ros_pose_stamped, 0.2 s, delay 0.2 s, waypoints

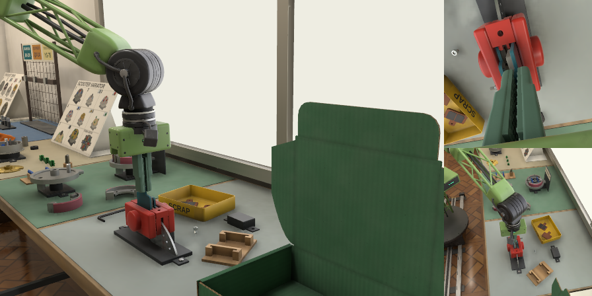R 995 -73 112, 1 0 -100, -68 -73 0, 3. Base. Camera 1286 -922 395, -15 97 -21, 99 15 -2
pose: {position: {x: 0.9948, y: -0.0725, z: 0.1115}, orientation: {x: 0.931, y: -0.365, z: 0.004, w: 0.000}}
gripper: {position: 0.0030}
base: {forward: 0.0000, left: 0.0000, turn_left: 0.000}

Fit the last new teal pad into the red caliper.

pose: {position: {x: 0.9948, y: -0.0726, z: 0.1005}, orientation: {x: 0.929, y: -0.371, z: -0.001, w: -0.003}}
gripper: {position: 0.0000}
base: {forward: 0.0000, left: 0.0000, turn_left: 0.001}
